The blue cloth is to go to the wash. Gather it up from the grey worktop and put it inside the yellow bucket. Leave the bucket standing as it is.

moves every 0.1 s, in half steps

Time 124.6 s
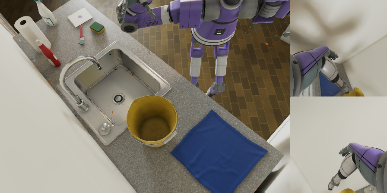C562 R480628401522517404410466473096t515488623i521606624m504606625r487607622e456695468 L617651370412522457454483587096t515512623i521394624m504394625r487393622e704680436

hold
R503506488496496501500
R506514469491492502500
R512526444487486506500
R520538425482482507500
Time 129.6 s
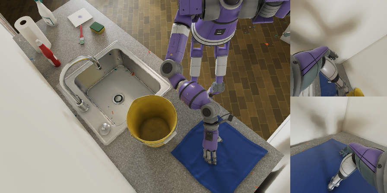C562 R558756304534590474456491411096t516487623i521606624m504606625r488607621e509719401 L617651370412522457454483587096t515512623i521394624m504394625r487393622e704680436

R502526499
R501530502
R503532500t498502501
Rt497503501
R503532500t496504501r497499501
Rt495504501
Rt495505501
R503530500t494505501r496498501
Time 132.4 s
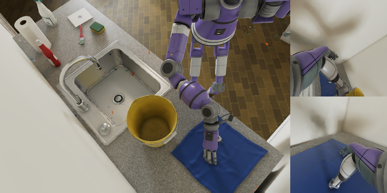C562 R558756304534590475456492411096t515491623i521606624m504607625r488607621e510719401 L617651370412522457454483587096t515512623i521394624m504394625r487393622e704680436

Rt500502501r500500501
hold
hold
Rt500501500
hold
hold
hold
hold
hold
hold
hold
Rr499500500
hold
hold
hold
hold
hold
hold
hold
Rr499499500
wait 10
R500502500t500510503i500498501m500497500r499496500
R500500500500502500500t500512502i500495501m500495500r500494500
R500502500498502501500t499510501m500495500
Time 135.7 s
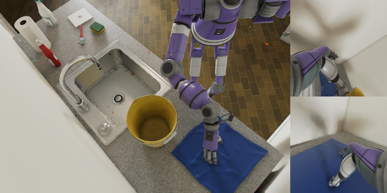C562 R558756304534590474456491411092t516497625i521603625m504604625r487604621e510719401 L617651370412522457454483587096t515512623i521394624m504394625r487393622e704680436

Rt499504500i500494500m500495500r500494500
R500502500t499504500i500495500m500495500r500494500
Rt499505500i500495500m500495500r500494500
R500502500497502500500i500495500m500495500r500494500
Rt499505500i500495500m500495500r500494501
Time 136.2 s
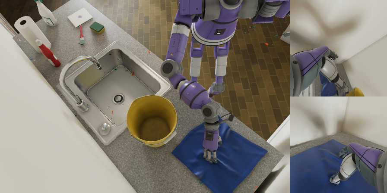C562 R558756304534590473455490411077t516503624i521594625m504596625r488596621e510719401 L617651370412522457454483587096t515512623i521394624m504394625r487393622e704680436

R500502500498500501500t499505500i500495500m500495500r500494501
R500504500498500501500t499505500i500495500m500495500r500494500
Rt499505500i500495500m500495500
R498502501498502501500t499504500i500495500m500495500r500495500
R498504501497502502500t499505500i500495500m500495500r500495500
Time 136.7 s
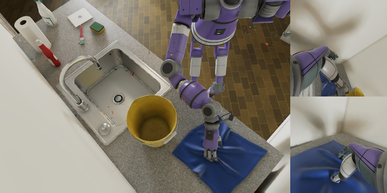C562 R558755304534590472455489411065t516508624i521587625m504588625r488589621e510720402 L617651370412522457454483587096t515512623i521394624m504394625r487393622e704680436

R500504500i500495500m500495500r500495500
Rt499504500i500495500m500495500r500495500
R500504500498502501500t499504500i500495500m500495500r500495500
R500504500497502502500t499504500i500495500m500495500r499495500
Rt499504500i500495500m500495500r499495500
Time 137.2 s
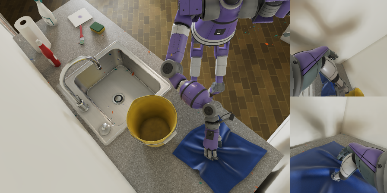C562 R558755304532590469454486412051t516513624i521578625m504580625r488581621e510720402 L617651370412522457454483587096t515512623i521394624m504394625r487393622e704680436

R498504501497502502500t499504500i500495500m500495500r500495500
Rt498504500i500495500m500495500r500495500
R500504500496502501500t498504500i500495500m500495500r500495500
R500504500496502501500t498504500i500495500m500495500r500495500
R500504500497502502500t499504500i500495500m500495500r500495500
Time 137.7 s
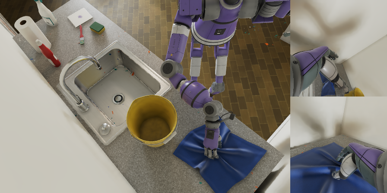C562 R558755304531589466453483413038t516518624i521570625m504572625r487574621e510721402 L617651370412522457454483587096t515512623i521394624m504394625r487393622e704680436

R500504500497502502500t499504500i500495500m500495500r500495500
R500504500495502504500t499505500i500495500m500495500r500495500
R500504503495502504500t499505500i500495500m500495500r500495500
R500504503497502502500t499505500i500495500m500495500r500495500
R500502500t498505500i500495500m500495500r500495500
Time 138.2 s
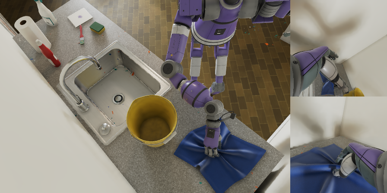C562 R558755304528588463452479415025t517524624i521563625m504565625r488567622e510722403 L617651370412522457454483587096t515512623i521394624m504394625r487393622e704680436

Rt498505500i500495500m500495500r500495500
Rt499505500i500494500m500495500r500495500
Rt499505500i500494500m500495500r500495500
R498502501t500506500i500494500m500494500r500495500
Rt500506500i500493500m500494500r500495500
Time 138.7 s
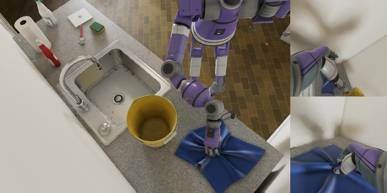C562 R558755304528588462452479415011t515530625i521555626m504557626r488560622e510722403 L617651370412522457454483587096t515512623i521394624m504394625r487393622e704680436

R500502500t500507499i500492498m500494499r500495500
Rt499505499m500493499r500494500
Rt499504499i500496499m500493499r500494500
Rm500492499r500494499
Rt501522493i499490496m500494496r500493499
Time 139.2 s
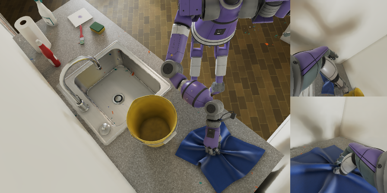C562 R558755304527588462452479415008t515528626i521550626m504552627r487552622e510722403 L617651370412522457454483587096t515512623i521394624m504394625r487393622e704680436

Rt503537485i498481491m501491493
Rt505547476i496475486m501487491
Rr501494497
R501498502t505545477
R501484502
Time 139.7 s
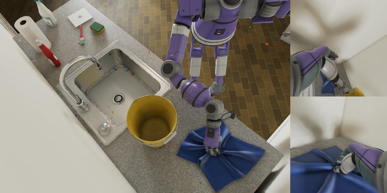C562 R558754304527589462452479415005t516532625i522550626m507552626r488546620e510722403 L617651370412522457454483587096t515512623i521394624m504394625r487393622e704680436

R500460500r501497499
R500440500500500503500e490472487
R497422500499502506500e491462482
R498406501499502508500e494456479
R498398501500500510500e498452478
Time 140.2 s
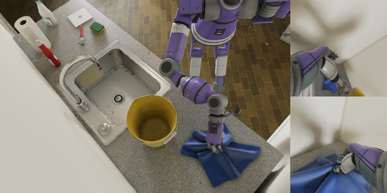C562 R558738304524589462452477416004t516532625i522550626m508552626r488545620e508715399 L617651370412522457454483587096t515512623i521394624m504394625r487393622e704680436

R497392502502500512500i496474486e500448477
R494390502500502510500e503444478
R491390505500502510500e504442479
R488392504500500510500e503440482
R487396506502500512500e505440483
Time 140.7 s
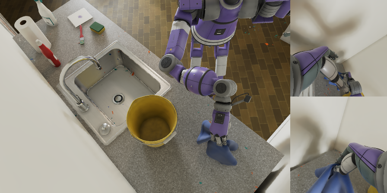C562 R555709305515591462454472416004t516533625i521551626m508552626r488545620e509700394 L617651370412522457454483587096t515512623i521394624m504394625r487393622e704680436

R485396507499502511500e504438486
R481394508499502511500
R475394510500500510500
R470398514500500510500
R466402515500502510500
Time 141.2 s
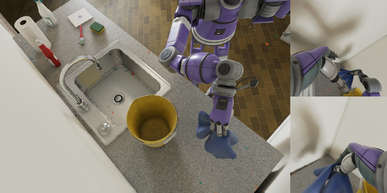C562 R550684307507592461456468416004t517533625i521551626m508553626r488545620e509684391 L617651370412522457454483587096t515512623i521394624m504394625r487393622e704680436

R457400516499502511500
R449408520500502513500e482438509
R440414525500502513500
R432422526500502510500
R426432529499500508500
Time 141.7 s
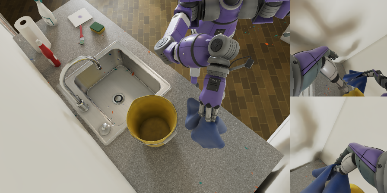C562 R535658313496592461458463417004t517533625i521551626m508553626r488545620e505670394 L617651370412522458454483587096t515512623i521394624m504394625r487393622e704680436

R417442533500500510500
R409454537500502510500
R405466538500502510500
R405476538499500511500
R403486539500500510500e440502540
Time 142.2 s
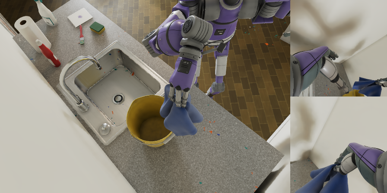C562 R511647322487591460461458418004t517533625i521551626m508553626r488545620e491667402 L617651370412522458454483587096t515512623i521394624m504394625r487393622e704680436

R406496536e441506545
R412500534
R420504531
R435510524
R447506520
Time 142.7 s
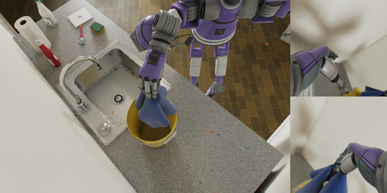C562 R489647330485591460462458418004t517533625i521551626m508553627r488545620e478670412 L617651370412522457454483587096t515512623i521394624m504394625r487393622e704680436

R460506517
R469504512
R481502508
hold
hold
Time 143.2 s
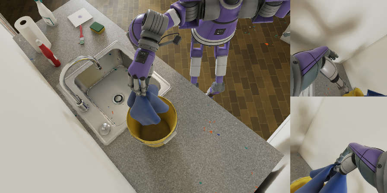C562 R482648333485591461462458418004t517533625i521551626m508553627r488545620e474671416 L617651370412522457454483587096t515512623i521394624m504394625r487393622e704680436

hold
R500500500
hold
R500506500
R500522500503500500500
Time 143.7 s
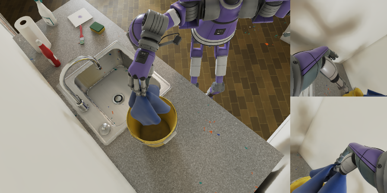C562 R482649333485591461462458418004t517533625i521551626m508553627r488545620e474672416 L617651370412522457454483587096t515512623i521394624m504394625r487393622e704680436

R500544497509500498500
R499570496512500496500
R501588494515500493500e486532514
R501598494518500493500e485536517
R501598494518500493500e490534510
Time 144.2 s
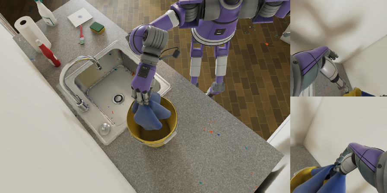C562 R482667332489595471461469414004t517533625i521551626m508553626r488544620e472679418 L617651370412522457454483587096t515512623i521394624m504394625r487393622e704680436

R502600496518500493500e490536513
R501604494518500493500
R499600496517500492500
R501600494517500492500
R501600494518500493500
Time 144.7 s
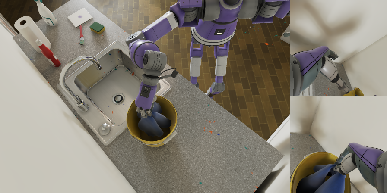C562 R482694332495599486459485410004t517533625i521550626m508552626r488544620e470688421 L617651370412522457454483587096t515512623i521394624m504394625r487393622e704680436

R501602494518500493500
R502600496513500494500t504544477
R502596499509500495500e497528512
R500586500e496524514
R500568500e496520514
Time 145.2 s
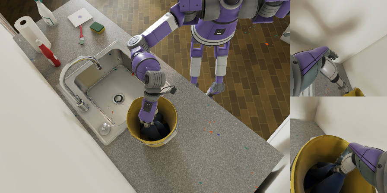C562 R483720331499600496459496409004t517532625i521550626m508552626r488544620e470696423 L617651370412522457454483587096t515512623i521394624m504394625r487393622e704680436

R500552500
R500534500
R500516500
hold
hold
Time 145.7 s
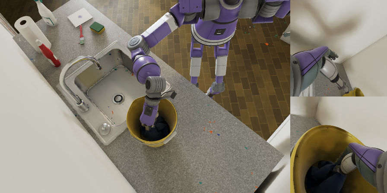C562 R483728331499600496459496409004t517532625i521550626m508552626r488544620e469699425 L617651370412522457454483587096t515512623i521394624m504394625r487393622e704680436

R500500500
hold
R500500500m497486493
R500494500t501529490i499489496m497497498r498511504
R500488500t498491502i502524504m497522503r497539507
R500478500t498460499i501547501m497547501r496556502
R500470500t499454497i498552496m498543499r501542499
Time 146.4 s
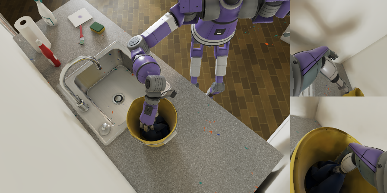C562 R483725331499600496459496409038t515521627i523573630m506575629r485581627e469698424 L617651370412522457454483587096t515512623i521394624m504394625r487393622e704680436

R500460500t500464495i497533495m498526498r503520497
R501454502t500486496m499513497r503510497
R501444504t500497499i500503499
R501434504r500505498
R502428506494500502500
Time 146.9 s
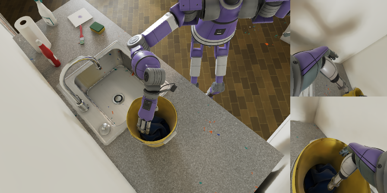C562 R483712332499600496459496409096t515488623i521606624m504606625r488606622e470694422 L617651370412522457454483587096t515512623i521394624m504394625r487393622e704680436

R503420510487500506500
R504418517479500509500
R506420521477500510500e483476521
R506428523479500509500
R506432523481500508500
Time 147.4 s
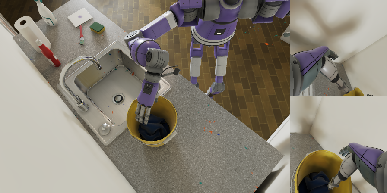C562 R484691335492598479460478411096t515488623i521606624m504606625r488607621e467688425 L617651370412522457454483587096t515512623i521394624m504394625r487393622e704680436

R507444525482500507500
R508450527482500507500
R507456528484500505500
R507464528487500506500
R507472528488500504500
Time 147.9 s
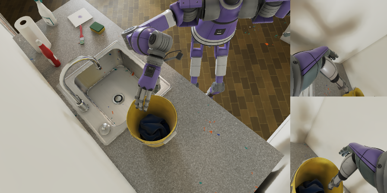C562 R485678342486592464461462416096t515488623i521606624m504606625r488607621e464686430 L617651370412522457454483587096t515512623i521394624m504394625r487393622e704680436

R507480525492500503500
R504488515496500501500
hold
R500500500500500500500
hold
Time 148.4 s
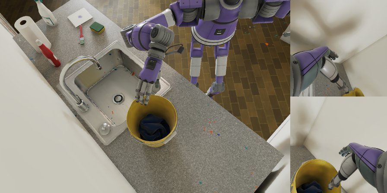C562 R486675345485591460462458418096t515488623i521606624m504606625r488607621e463685432 L617651370412522457454483587096t515512623i521394624m504394625r487393622e704680436

hold
hold
hold
hold
hold
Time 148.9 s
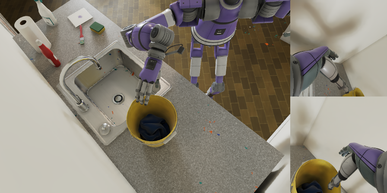C562 R486675345485591461462458418096t515488623i521606624m504606625r488607621e463685432 L617651370412522457454483587096t515512623i521394624m504394625r487393622e704680436

hold
hold
hold
hold
hold
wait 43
done
